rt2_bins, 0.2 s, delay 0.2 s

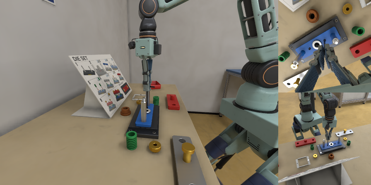R 496 -36 137, 0 0 -100, -48 -88 0, 4. Base. Camera 565 467 272, -7 -95 -30, -100 7 -1

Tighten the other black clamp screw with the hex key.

0 128 128 127 128 127 218 255 128 128 128
